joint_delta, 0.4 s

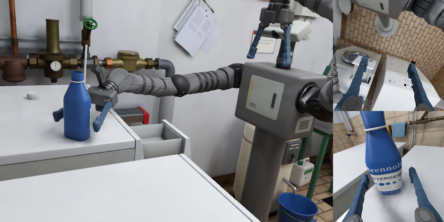R joints 81 0 -42 29 -116 42 -44, 910 11 53, 75 59 -31, 62 -78 0, 124. L joints 141 37 -83 102 -100 150 -155, 306 149 263, 0 0 -100, -12 99 0, 124. Camera 1121 825 376, -51 -80 -31, -86 51 9

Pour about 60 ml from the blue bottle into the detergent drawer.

R500500500500500500501460
